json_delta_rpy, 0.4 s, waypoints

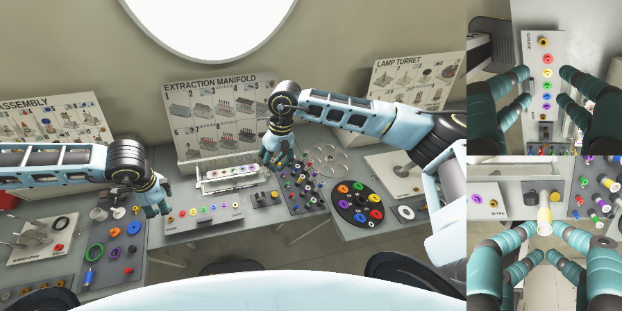R 413 -165 236, -21 -3 -98, 11 -99 1, 12, tips 19 -13 131, 19 15 131, -19 9 129, -19 -8 130. L 331 186 205, 0 0 -100, 99 13 0, 31, tips 19 23 131, 19 -23 131, -19 -23 131, -19 23 131. Base. Head -5 55. Camera 126 -6 718, 57 -5 -82, -9 -100 0

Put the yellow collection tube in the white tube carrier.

{"right": {"position": {"x": 45.4, "y": 115.7, "z": 1.3}, "rotation": {"roll": 0.4, "pitch": -0.4, "yaw": 0.0}, "grip": 0.00, "thumb": {"thumb_x": 0.0, "thumb_y": 5.9, "thumb_z": -1.9}, "index": {"index_x": 0.0, "index_y": -10.2, "index_z": -3.0}, "middle": {"middle_x": 0.0, "middle_y": -3.0, "middle_z": -1.0}, "ring": {"ring_x": 0.0, "ring_y": 4.0, "ring_z": -1.6}}, "left": {"position": {"x": 0.0, "y": 0.4, "z": 0.0}, "rotation": {"roll": -0.1, "pitch": 0.0, "yaw": 0.0}, "thumb": {"thumb_x": 0.0, "thumb_y": -0.1, "thumb_z": 0.0}, "index": {"index_x": 0.0, "index_y": 0.2, "index_z": 0.0}, "middle": {"middle_x": 0.0, "middle_y": -0.1, "middle_z": -0.1}, "ring": {"ring_x": 0.0, "ring_y": -0.1, "ring_z": -0.1}}, "base": {"forward": -0.2, "left": 0.1, "turn_left": 0.0}, "head": {"pan": -0.2, "tilt": -0.1}}
